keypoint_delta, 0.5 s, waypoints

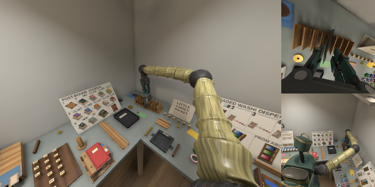R 62 467 844, 17 98 -11, 80 -20 -56, 29. Base. Head -29 30. Camera 635, 0 50 87, 100 0 0

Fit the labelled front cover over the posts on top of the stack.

R508554495510497492491502506 B500500500
